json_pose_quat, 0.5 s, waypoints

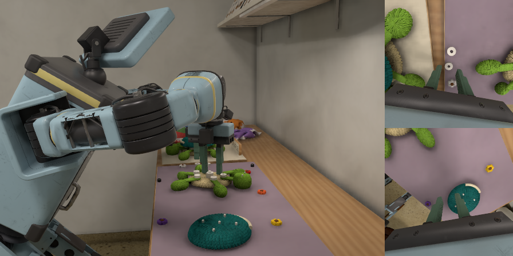R 466 -214 153, 1 0 -100, 89 -46 1, 30. L 470 273 56, 0 0 -100, -20 -98 0, 35. Base. Camera 352 -1102 440, 7 98 -19, 100 -8 -3
{"right": {"position": [0.466, -0.214, 0.153], "rotation": [0.004, 0.855, 0.518, 0.002], "gripper": 0.030}, "left": {"position": [0.470, 0.273, 0.056], "rotation": [0.002, 0.995, -0.103, -0.002], "gripper": 0.035}, "base": [0.000, 0.000, 0.000]}

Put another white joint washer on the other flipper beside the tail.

{"right": {"position": [0.471, -0.310, 0.138], "rotation": [0.003, 0.808, 0.589, 0.000]}}
